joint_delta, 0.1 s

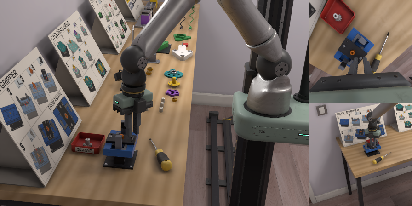R joints 70 34 19 100 -14 48 -87, 337 -434 101, 0 0 -100, -68 73 0, 16. Torso joints 492. Camera 1626 -270 765, -91 -7 -40, -10 99 4

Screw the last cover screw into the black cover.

R545518562503446500267500
